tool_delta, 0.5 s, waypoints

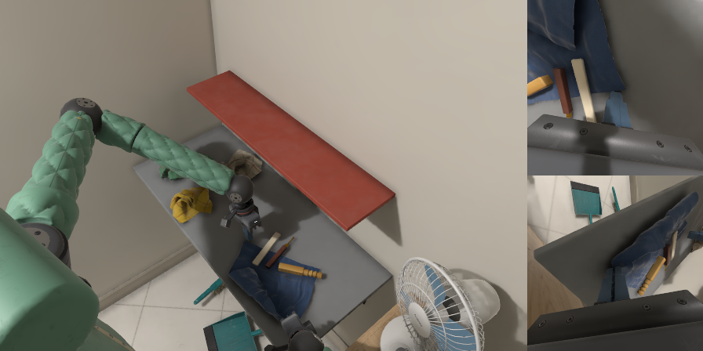R 88 1139 495, -7 77 63, -51 -57 64, 2. L -49 1130 798, 11 98 -14, -61 18 77, 0. Base. Camera 1164, 0 72 69, 100 0 0

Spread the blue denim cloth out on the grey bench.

R500500500500500500498 L509492506491490502500
